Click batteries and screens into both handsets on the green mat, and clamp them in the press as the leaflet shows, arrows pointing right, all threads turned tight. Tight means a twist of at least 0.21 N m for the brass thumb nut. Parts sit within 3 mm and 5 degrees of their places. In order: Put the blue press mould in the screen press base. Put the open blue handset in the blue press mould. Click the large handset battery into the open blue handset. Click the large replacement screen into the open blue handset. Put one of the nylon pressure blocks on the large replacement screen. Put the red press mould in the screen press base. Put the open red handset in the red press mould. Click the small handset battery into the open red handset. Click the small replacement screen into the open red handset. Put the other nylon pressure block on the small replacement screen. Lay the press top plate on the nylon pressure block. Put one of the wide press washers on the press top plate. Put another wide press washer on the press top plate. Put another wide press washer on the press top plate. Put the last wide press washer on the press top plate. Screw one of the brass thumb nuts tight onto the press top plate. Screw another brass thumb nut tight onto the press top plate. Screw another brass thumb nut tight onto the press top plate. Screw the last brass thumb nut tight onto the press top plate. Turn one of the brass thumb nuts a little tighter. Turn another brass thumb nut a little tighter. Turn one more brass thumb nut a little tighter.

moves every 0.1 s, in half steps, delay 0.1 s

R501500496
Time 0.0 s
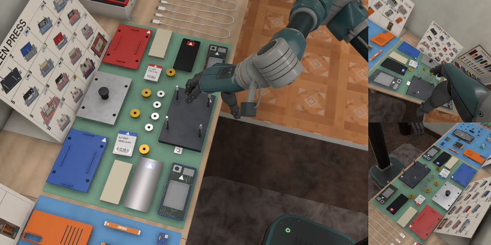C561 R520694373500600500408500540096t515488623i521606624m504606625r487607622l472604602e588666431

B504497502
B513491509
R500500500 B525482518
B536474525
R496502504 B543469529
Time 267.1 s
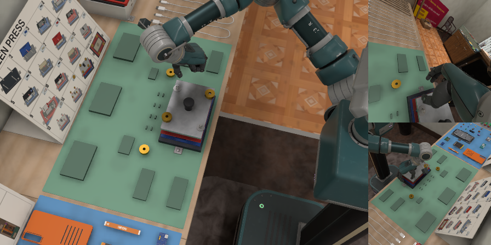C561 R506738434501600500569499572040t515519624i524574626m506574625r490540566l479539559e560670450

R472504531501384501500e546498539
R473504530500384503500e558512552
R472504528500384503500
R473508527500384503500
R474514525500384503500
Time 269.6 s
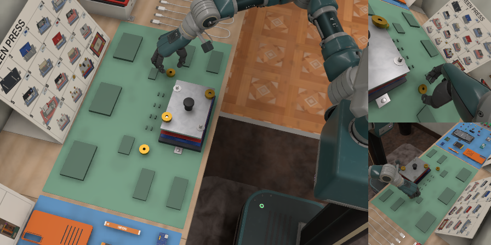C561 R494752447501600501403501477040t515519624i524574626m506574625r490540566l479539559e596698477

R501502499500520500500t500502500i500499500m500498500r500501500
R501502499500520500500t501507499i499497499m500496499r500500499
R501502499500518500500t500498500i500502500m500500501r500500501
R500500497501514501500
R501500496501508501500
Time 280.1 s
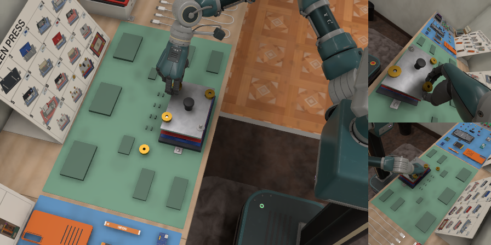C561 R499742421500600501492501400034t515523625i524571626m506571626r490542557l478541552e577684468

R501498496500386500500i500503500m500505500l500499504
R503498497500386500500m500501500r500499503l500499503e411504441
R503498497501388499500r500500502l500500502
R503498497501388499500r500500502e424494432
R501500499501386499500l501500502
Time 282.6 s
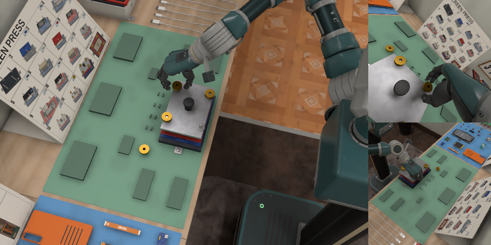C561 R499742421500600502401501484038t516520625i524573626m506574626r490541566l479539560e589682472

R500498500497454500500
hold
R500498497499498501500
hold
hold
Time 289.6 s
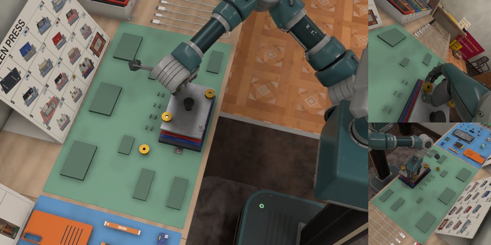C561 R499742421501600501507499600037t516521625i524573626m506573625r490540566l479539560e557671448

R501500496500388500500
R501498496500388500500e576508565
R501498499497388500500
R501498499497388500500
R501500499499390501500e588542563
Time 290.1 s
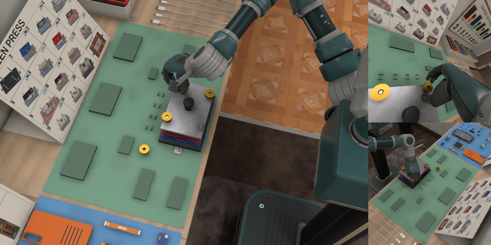C561 R499742421501600501420500559037t516521625i524573626m506573625r490540566l479539560e576675464

R501500499499392501500
R501500499499400501500
R500500500497410500500
R499498499496424502500e531526517
R499498499496454502500
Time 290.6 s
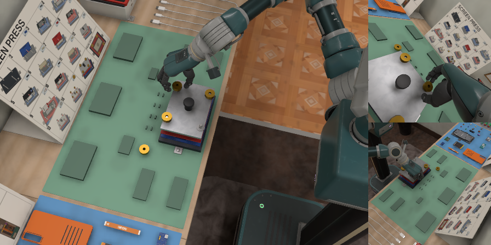C561 R499742421501600502402501478037t516521625i524573626m506573625r490540566l479539560e590684473

hold
hold
R500498497t499501500i500498500m500499500
R500498497500502500500t499506500i500494500m500495500
R500498497500504500500
Rt500506500i500494500m500495500
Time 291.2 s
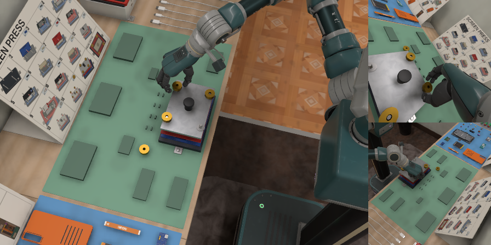C561 R499742421500600501404500472031t515524625i524569626m506570625r490540566l479539560e591685473

R500500497500504500500t500501500i500495500m500495500
R500500497500504500500m500495500
R501500496500510500500t502519494i499491497m500493497r500500498l500501499
R503500497501536499500t504537485i498484494m499487493r500500497l500500497e491500498
R503500497501566499500t505542481i497481493m499485492l501500497e479510497
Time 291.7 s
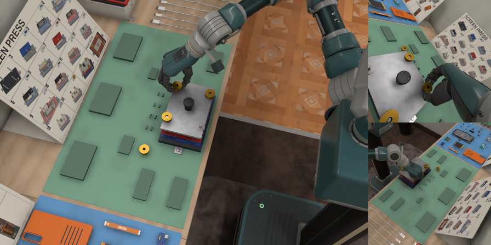C561 R499742421501600500402501479022t514527624i524564625m506563624r490540565l479539559e590684473

R500498497503586500500t506536484i497482493m499487494r500500497l501500497
R499498499503600500500t508535485i496482493m500487494r500500497l501501497
R499498499503608500500t508532487i496483494m500488495
R500498500503612500500t508529489i497485495m500490496r500500497l500500498
R500498500503614500500t508525491i498488496m500492497r500500497l500500498e412466437
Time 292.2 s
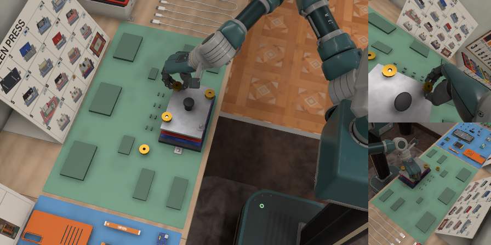C561 R499742421501600500424500565019t512529624i524564625m505562624r491540561l479540554e574680465

R500498500503614500500t508522493i498489497m500494498l500500498
R500498500503614500500t507519494i498490497m501495498r499501498l500501498e423480433
R501498499503612500500t507518495i498491497m501496499r499501498e433474428
R501498499503612500500t506517495e444470428
R501498499503614500500t506518495i498490497r500501499l500501499e452472430
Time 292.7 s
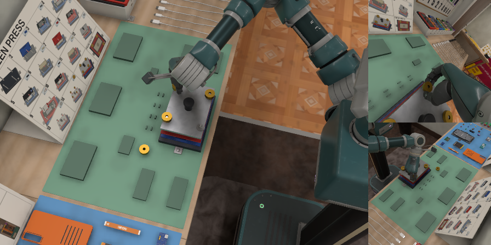C561 R499742421500600501503499600021t513528624i524564625m506563624r490541557l479541552e556673448

R503498500500614500500t506521494i498488497m500494498e460490445
R503498500500614500500t507524492i498487496m499492497r500502499
R503498500500612500500
R503498500501612499500t506523493
R503500500500612500500t506522493i498488496m500494498e489524503
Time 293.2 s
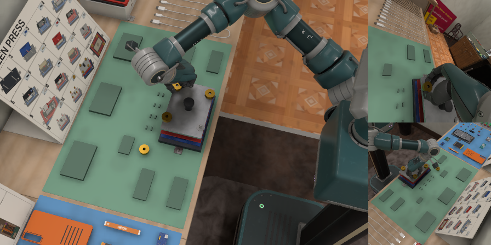C561 R499742420500600501585500552020t514528624i524564626m505563624r490542556l478541551e549675440

R503500500500614500500
R501498499500614500500t506520494m500495498
R501498499500614500500i498489496
R504498498500612500500m500496498
R504498498499612501500t505519494
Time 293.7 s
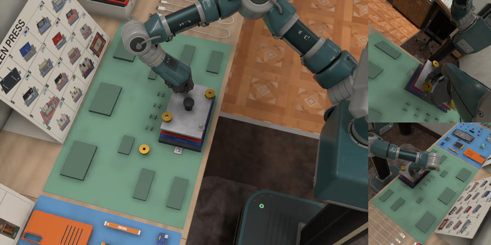C561 R499742420500600502590500456020t514528624i524565625m505563624r490542556l478541551e553678448

R504498498499612501500t506521493i498488496m501495498
R503498497499614501500t506524492i498487496m500494498e574504567
R503498497500614500500t506526491i498485495m500493497e583516569
R503498497499612501500
R503498497499610501500e589510553
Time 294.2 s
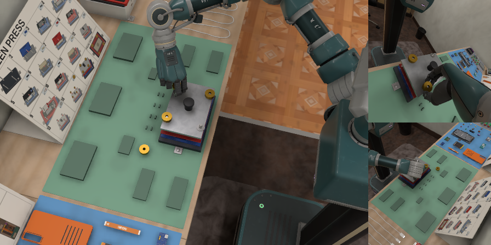C561 R499742421501600502513502401020t514529624i524564625m506563624r490542556l478541551e572679464

R503498497499610501500e583512545
R503498497496592502500
R501498496497552503500
R503498494499518501500t507524492
hold
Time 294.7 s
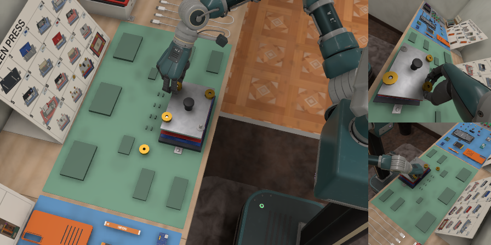C561 R499743421500600501445501417020t514529624i524564625m506563624r490542556l478541551e585679470

hold
R503498497500504500500t504515496i498491498m500496499e500508503
R503498497500506500500t500503500i500498500m500499500e503512506
R503498497500508500500t500499500i500501500m500501500e507512507
R503498497500502500500t500499500i500501500m500502500e502518507
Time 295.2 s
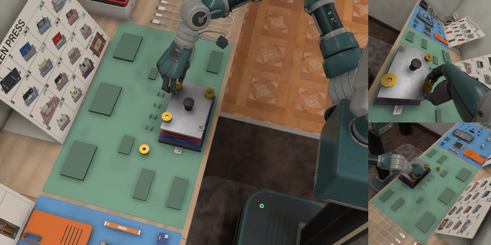C561 R499742421500600501442501419022t514527625i524565626m506563625r490542556l478541551e586680471

R503498497500462500500t501499500i500502500m500502500e478540504
R503500497500420500500t501498500i500503500m500503500
R500502497500396500500t501493500i500507500m500507500r500499502l500499501
R501500496500388500500t501494499i500506499m501508500r500499504l500499503
R501498496500386500500t501496500i500504500m501505501r500497505l501497504
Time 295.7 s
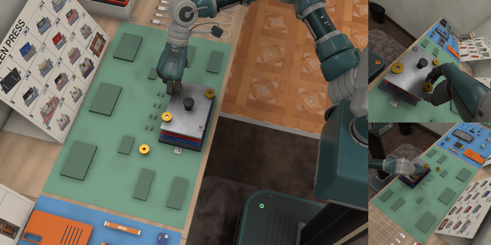C561 R499743421500600501493501400033t514522625i524571626m506569625r490542557l478541552e573688467

R503498497501386499500r500499506l501499505e408498438
R503498497501388499500
R503498497501388499500t500501500r500501503l500500503
R503500497501386499500r500500502e436488434
R501500499503386500500r500500502l500500502e448464432
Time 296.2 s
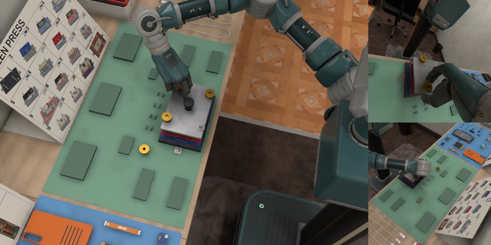C561 R500742421500600500581500441038t515520625i524573626m506573626r490541564l479539558e553688452

R501496499503386500500e464448435
R501496499503386500500e477448445
R501496501503386500500l500500501e489450458
R501498501503388500500
R503498500501388501500e512468495
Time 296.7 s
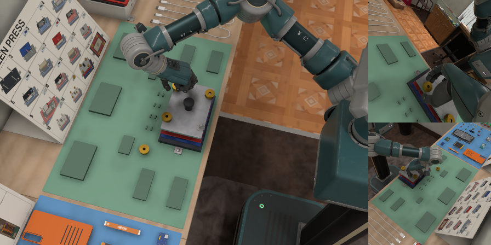C561 R499742421501600501589499546037t515521625i524573626m506573626r490540566l479539560e548676440

R501498499500386500500
R501498499500386500500
R501498499500388500500e537478531
R501498499500388500500
R501500499500388500500
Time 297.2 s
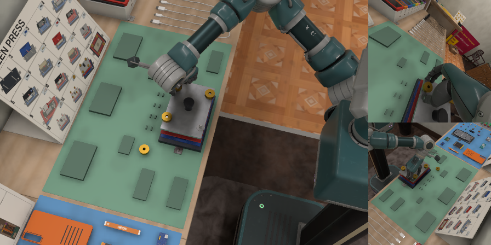C561 R499742421500600501518499598037t515521625i524573626m506573626r490540566l478539560e557669447

R500500497500386500500
R500498497500386500500
R503498497500388500500
R503500497497388500500
R501500499497390500500
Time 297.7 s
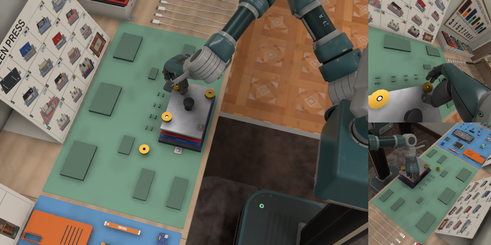C561 R499742421501600501426500567037t515521625i524573626m506573626r490540566l478539560e576674464

R501500499499392501500
R500498497499400501500e564542539
R499498499497410503500
R499498499496424502500
R500498500497454500500
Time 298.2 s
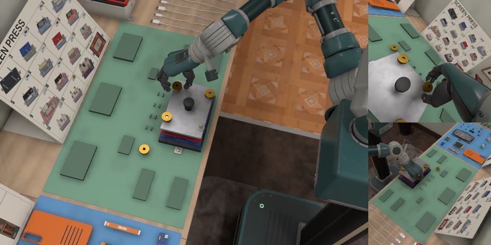C561 R499742421500600502401500484037t515521625i524573626m506573626r490540566l478539560e590684473

hold
hold
hold
Rt500504500i499495500m500496500
R499500499500504500500t500505500i499494500m500494500
